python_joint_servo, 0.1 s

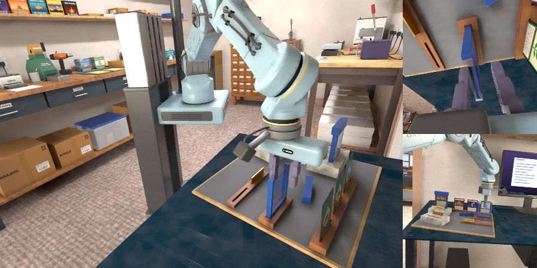R joints 70 62 11 58 -31 71 -138, 340 -615 99, 0 0 -100, 86 -52 0, 27. Torso joints 497. Base. Camera 281 -1010 359, -20 90 -40, 98 18 -7
arm.servo_j([1.224, 1.079, 0.188, 1.018, -0.538, 1.246, -2.413])
arm.gripper.move(0.027)
torso.move(0.497)
base.move(0.000, 0.000, 0.000)

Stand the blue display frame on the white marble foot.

arm.gripper.move(0.009)
